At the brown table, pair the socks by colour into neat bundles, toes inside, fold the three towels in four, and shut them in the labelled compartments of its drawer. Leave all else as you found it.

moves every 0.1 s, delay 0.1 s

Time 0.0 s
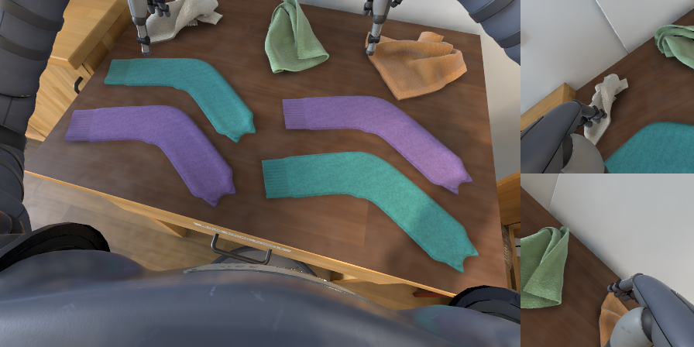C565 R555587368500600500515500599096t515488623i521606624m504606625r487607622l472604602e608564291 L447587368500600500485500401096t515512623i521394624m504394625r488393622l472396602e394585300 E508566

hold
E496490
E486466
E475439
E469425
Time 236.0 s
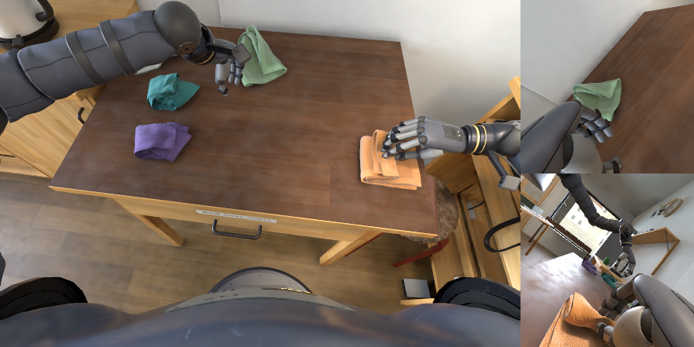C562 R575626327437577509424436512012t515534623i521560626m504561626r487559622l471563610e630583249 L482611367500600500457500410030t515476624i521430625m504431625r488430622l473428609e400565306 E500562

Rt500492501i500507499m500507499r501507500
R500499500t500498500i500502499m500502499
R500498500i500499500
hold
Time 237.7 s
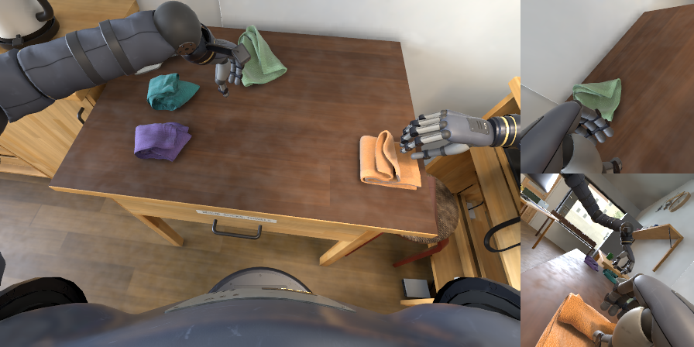C562 R585620326443582509419443512029t515525624i521569625m504569625r488568621l472571609e633576247 L482611367500600500457500410030t515476624i521430625m504431625r488430622l473428609e400565306 E500562

R508485499498500490500
R507486499499500490500
R505488499499500491500
R503490500499500493500
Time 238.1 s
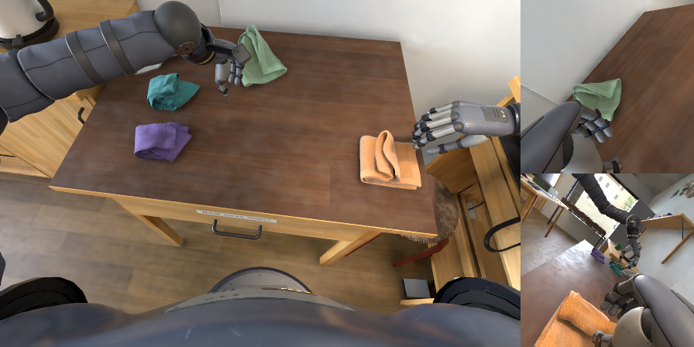C562 R589614325456590506411456513029t515525624i521569625m504569625r488569621l472571609e636567246 L482611367500600500457500410030t515476624i521430625m504431625r488430622l473428609e400565306 E500562

R502493500499500496500
R501497500500500498500
hold
hold
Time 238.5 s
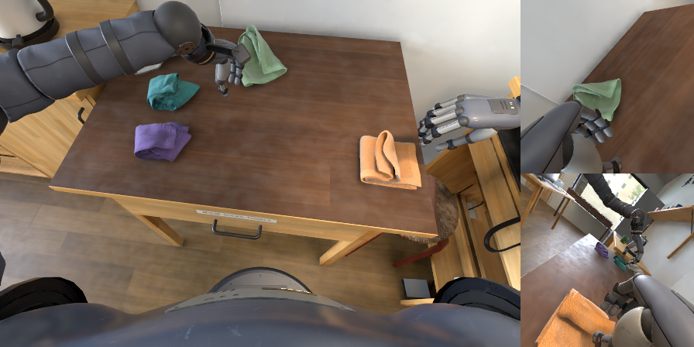C562 R591611325463593505408463514029t515525624i521569625m504569625r488569621l472571609e636564246 L482611367500600500457500410030t515476624i521430625m504431625r488430622l473428609e400565306 E500562

R497500499500500499500t500495500i500505500m500505500r500505500l500505500
R493500499499500497500t500487500i500513500m500513500r500512500l501513500
R489500499499500495500t500480500i500520500m500517500r500519500l500520499
R486500499499500494500t500478500i500522500m500519501r500522500l500521496
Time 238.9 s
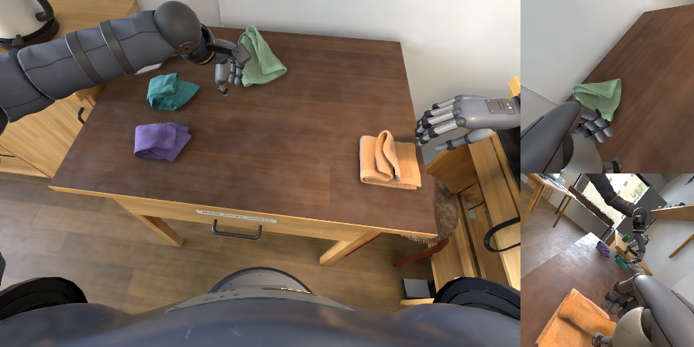C562 R589611325465594505407465514040t515520624i521574625m504574625r488574622l472577610e636564246 L482611367500600500457500410030t515476624i521430625m504431625r488430622l473428609e400565306 E500562

R485501499499500493500m500516500r500516500
R485502499499500493500
R485504499499500493500
R485504500499500493500m500501500
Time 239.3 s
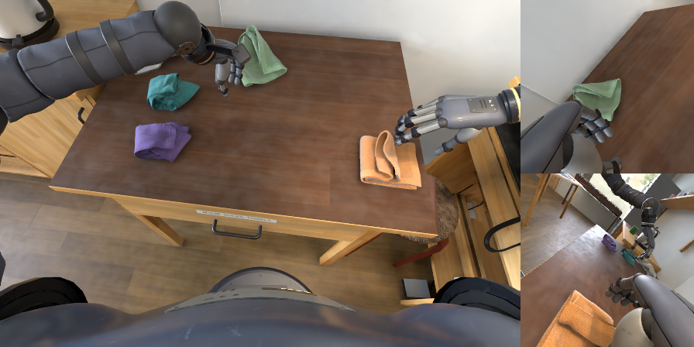C562 R583612324475597503404475514083t515498624i521596626m504596625r488596622l472596606e636564247 L482611367500600500457500410030t515476624i521430625m504431625r488430622l473428609e400565306 E500562

R486505500499500492500
R486506500499500492500
R487507500499500493500
R489508500499500493500
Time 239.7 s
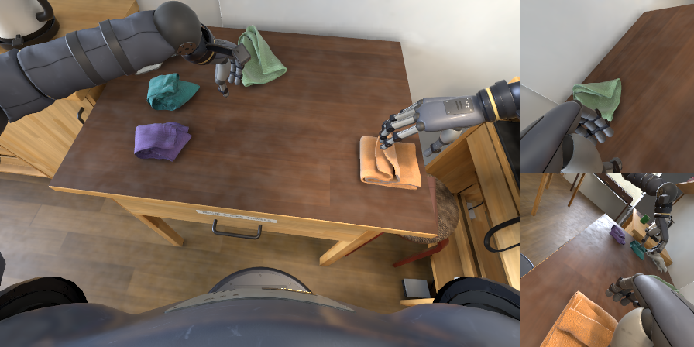C562 R577615324487599501402487515084t515497624i521596625m504597625r488597622l472597606e635568250 L482611367500600500457500410030t515476624i521430625m504431625r488430622l473428609e400565306 E500562

R490510501499500493500
R492512501500500495500
R495513500500500497500e498503504
R499513500
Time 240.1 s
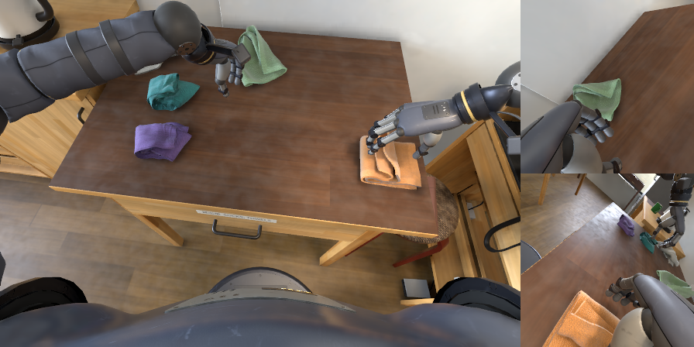C562 R573620324497600500401497515084t515497624i521596625m504597625r488597622l472597606e633572254 L482611367500600500457500410030t515476624i521430625m504431625r488430622l473428609e400565306 E500562

R500512500
R500511500
R500508500
R500505500
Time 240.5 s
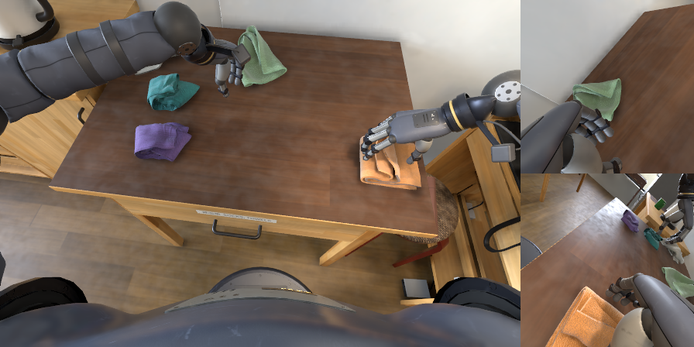C562 R573625325498600500401498515084t515497624i521596625m504597625r488597622l472597606e633573254 L482611367500600500457500410030t515476624i521430625m504431625r488430622l473428609e400565306 E500562

hold
hold
R500500499
hold
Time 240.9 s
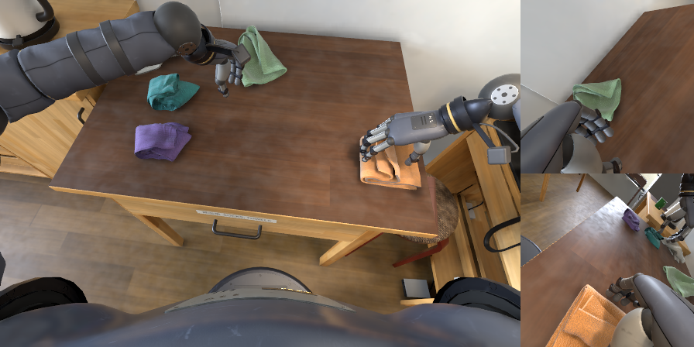C562 R573626325498600500401498515084t515497624i521596625m504597625r488597622l472597606e632574254 L482611367500600500457500410030t515476624i521430625m504431625r488430622l473428609e400565306 E500562

R500500500
hold
R501500500
R503499499
R506499499
R508499499
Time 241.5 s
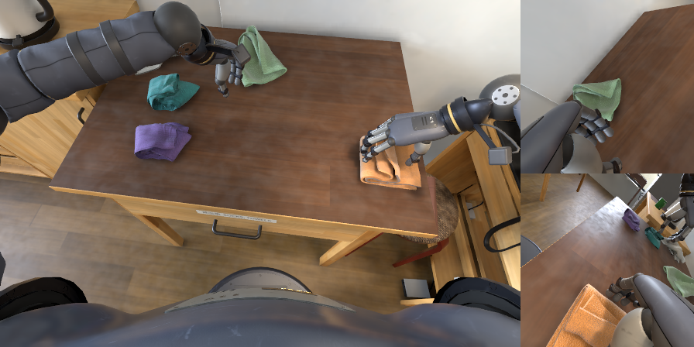C562 R574626324498600500401498515084t515497624i521596625m504597625r488597622l472597606e633573253 L482611367500600500457500410030t515476624i521430625m504431625r488430622l473428609e400565306 E500562

R510500499
R510500499
R510500498
R510500498
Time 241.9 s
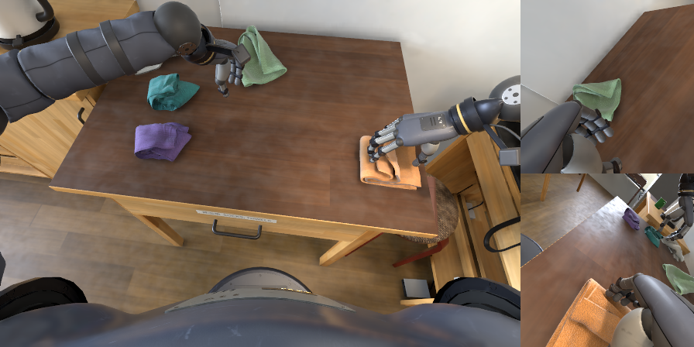C562 R578626324498600500401498515084t515497624i521596625m504597625r488597622l472597606e634571252 L482611367500600500457500410030t515476624i521430625m504431625r488430622l473428609e400565306 E500562

R510499498
R510499498
R510500498
R510501499
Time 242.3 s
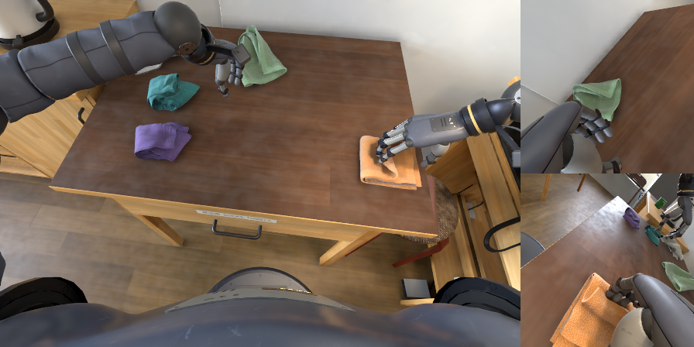C562 R582626323498600500401498515084t515497624i521596625m504597625r488597622l472597606e635569250 L482611367500600500457500410030t515476624i521430625m504431625r488430622l473428609e400565306 E500562

R510501499
R510501499
R510501498
R510501498
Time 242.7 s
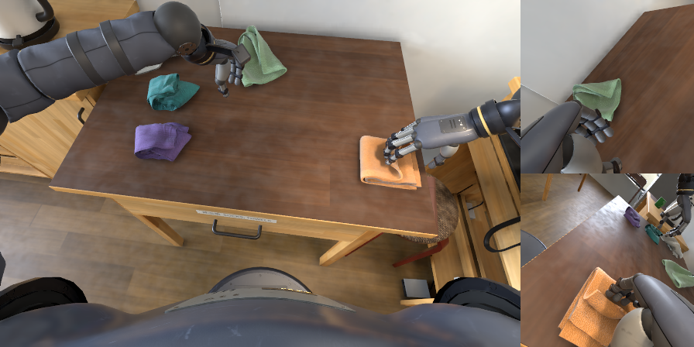C562 R587626323498600500401498515084t515497624i521596625m504597625r488597622l472597606e635567248 L482611367500600500457500410030t515476624i521430625m504431625r488430622l473428609e400565306 E500562

R510501498
R510502499
R510502499
R510502498
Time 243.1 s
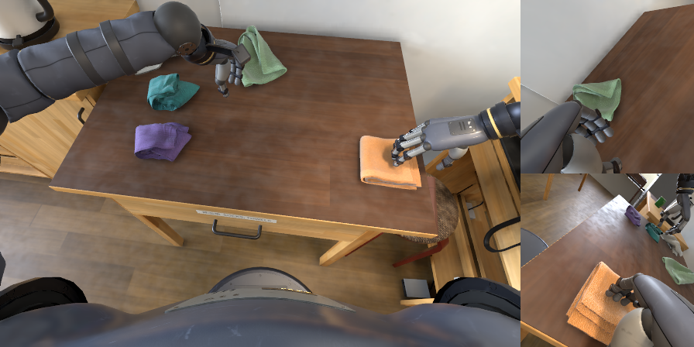C562 R591627322498600500401498515084t515497624i521596625m504597625r488597622l472597606e636565247 L482611367500600500457500410030t515476624i521430625m504431625r488430622l473428609e400565306 E500562

R510502498
R509503498
R509503499
R508503499
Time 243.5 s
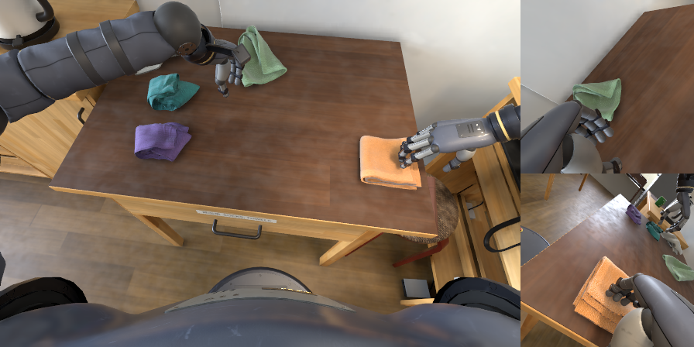C562 R596628321498600500401498515084t515497624i521596625m504597625r488597622l472597606e636563246 L482611367500600500457500410030t515476624i521430625m504431625r488430622l473428609e400565306 E500562

R506502499
R504502499
R503501499
hold
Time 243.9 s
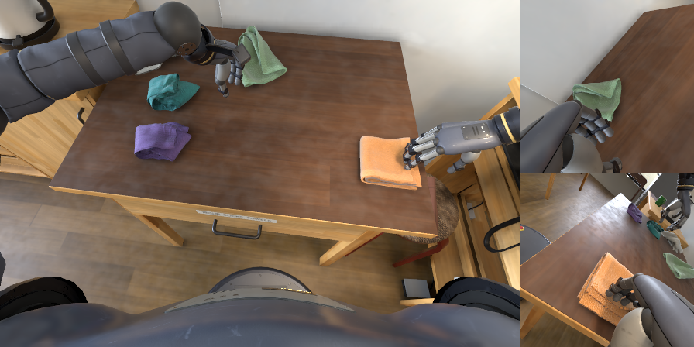C562 R599629321498600500401498515084t515497624i521596625m504597625r488597622l472597606e636563246 L482611367500600500457500410030t515476624i521430625m504431625r488430622l473428609e400565306 E500562

hold
hold
R500493500500501500500t500508500i500494500m500494500r500494500l500494502
R501486500500502499500t500513500i500488500m500488500r500489500l500489503
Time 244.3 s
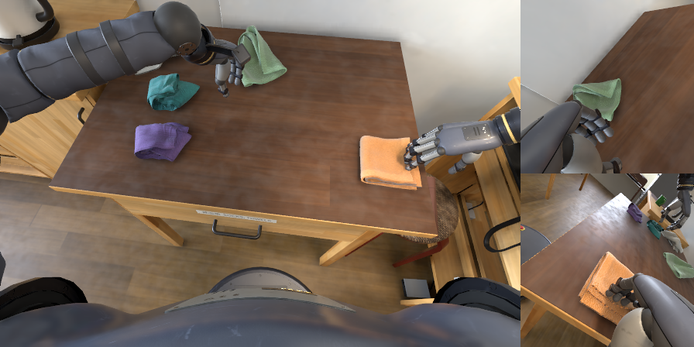C562 R599629320498600500401498515083t515498624i521596625m504596625r488596622l472596606e636563245 L482611367500600500457500410030t515476624i521430625m504431625r488430622l473428609e400565306 E500562

R501478500500504499500t500512500i500489500m500488500r500489500l500488502
R498473502500506500500t500505500i500490500m500489500r500489500l500498500
R492474507500507500500t500508500i500497500m500498500r500494500l500499499
R486478512500508499500t500502500i500498500m500497500r500498500
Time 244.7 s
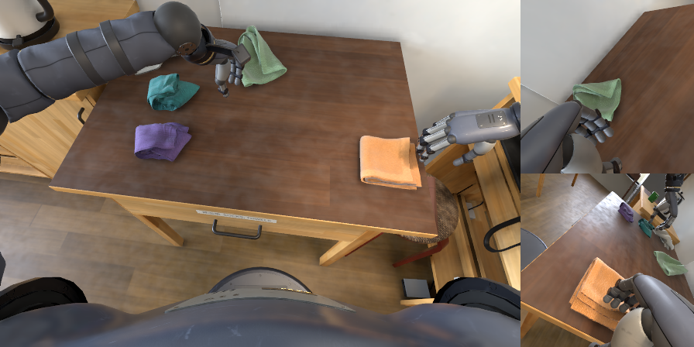C562 R598618322499600500403499524055t515511624i521582626m504582626r488581622l473584610e637556244 L482611367500600500457500410030t515476624i521430625m504431625r488430622l473428609e400565307 E500562

R482482516500508499500t500503500i500497500r500499500l500497500
R480486517500507500500t501514498i500490499m500493499
R479489518500507500500t500505500i500498500m500498500
R478490518500507499500t500497500i500502500
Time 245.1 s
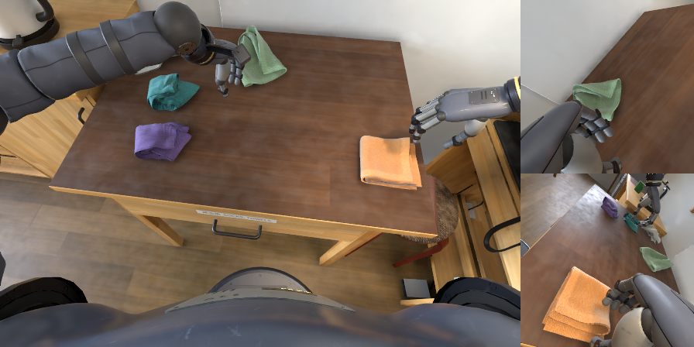C562 R591612328500600500406500533041t515521624i521575625m504578625r488580622l473582610e637561247 L482611367500600500457500410030t515476624i521430625m504431625r488430622l473428609e400565306 E500562

R477492518500507499500m500502500
R476493517500508500500
R475493516500508500500
R475493516501508500500
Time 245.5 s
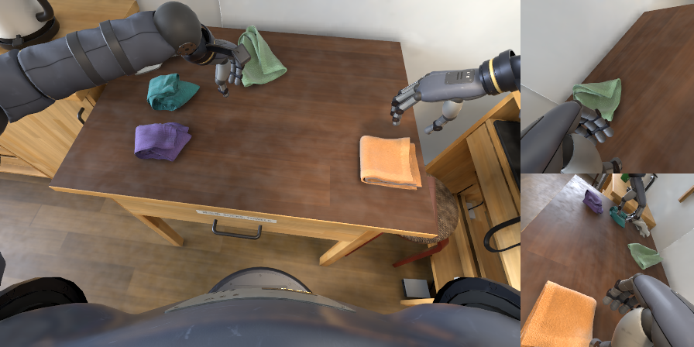C562 R580608336500600500410501544050t515514624i521579625m504579625r488580622l473582610e633569255 L482611367500600500457500410030t515476624i521430625m504431625r488430622l473428609e400565306 E500562

R475495515501508500500
R475495514500508500500
R474496514500508500500
R474497513500507500500e489507520
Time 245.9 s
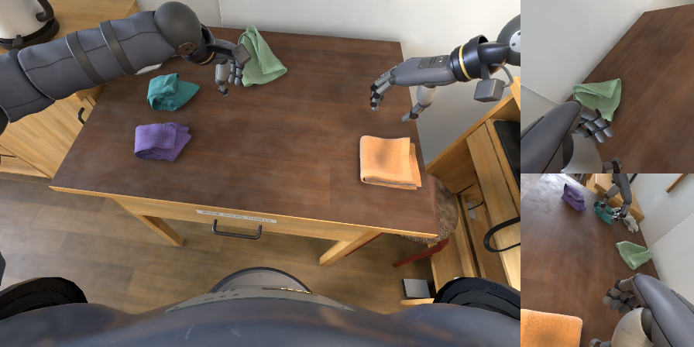C562 R569606343501600500417501555050t515514624i521579625m504579625r488580622l473582610e629575264 L482611367500600500457500410030t515476624i521430625m504431625r488430622l473428609e400565306 E500562

R476497511500507501500
R479498510501506500500
R484499507501504500500
R489500505500503500500
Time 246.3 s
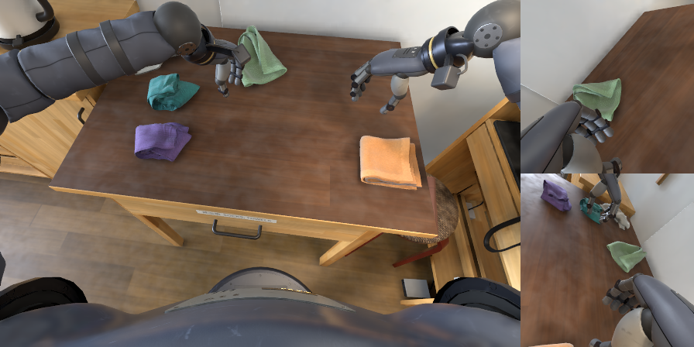C562 R559605348501600500422500563050t515514624i521579625m504579625r488580622l473582610e624578273 L482611367500600500457500410030t515476624i521430625m504431625r488430622l473428609e400565306 E500562

R495500503
hold
R500500499
hold
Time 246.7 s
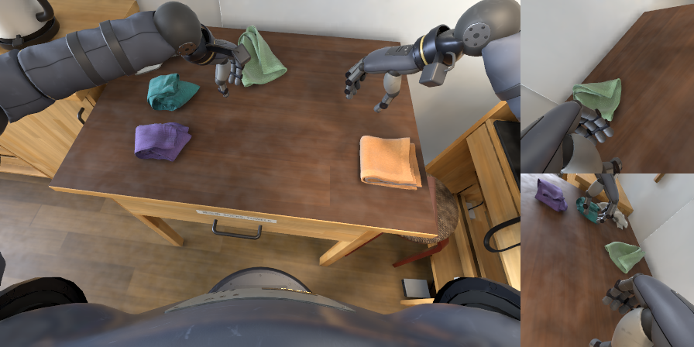C562 R557605349500600500424501565050t515514624i521579625m504579625r488580622l473582610e622579275 L482611367500600500457500410030t515476624i521430625m504431625r488430622l473428609e400565306 E500562

hold
hold
L501500505502501499500
L503500511503504498500
L505500517505506498500
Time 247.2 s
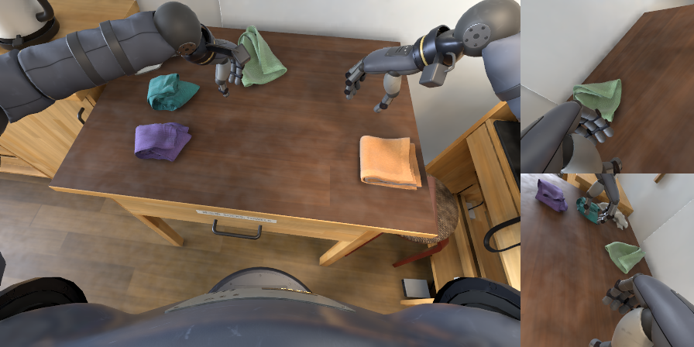C562 R557605349500600500424500565050t515514624i521579625m504579625r488580622l473582610e622579275 L482611368500600501457501410030t515476624i521430625m504431625r488430622l473428609e400565306 E500562

L506501523506508497500
L507502524507509496500
L507502524508508495500
L507503524508508494500
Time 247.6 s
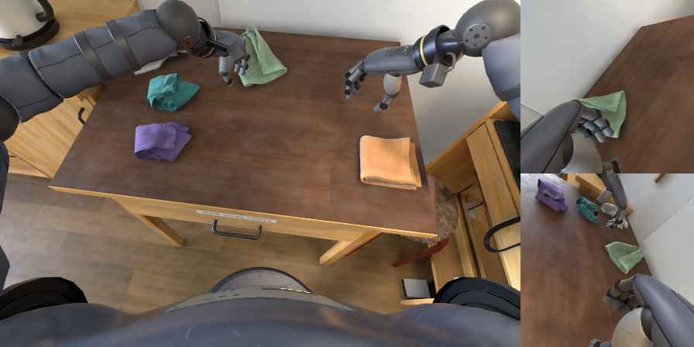C562 R557605349500600500424500565050t515514624i521579625m504579625r488580622l473582610e622579275 L485611377505599509447511416030t515476624i521430625m504431625r488430622l473428609e402567307 E500562

L508504523507508494500
L507504523508508494500
L507504524508508493500e509505503
L508505523508508493500e511506504
